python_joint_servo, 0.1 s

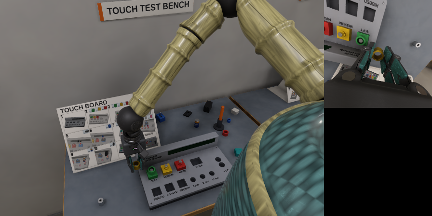R joints 118 4 49 115 -76 -46 104, 552 122 132, 1 0 -100, 16 99 1, 27. Torso joints 741. Base. Camera 48 269 799, 70 -37 -61, -48 -88 -1
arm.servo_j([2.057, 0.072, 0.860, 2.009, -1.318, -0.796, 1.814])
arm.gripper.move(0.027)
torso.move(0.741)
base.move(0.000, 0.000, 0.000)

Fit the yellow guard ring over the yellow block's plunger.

arm.servo_j([2.089, 0.144, 0.812, 2.095, -1.355, -0.771, 1.813])
arm.gripper.move(0.000)
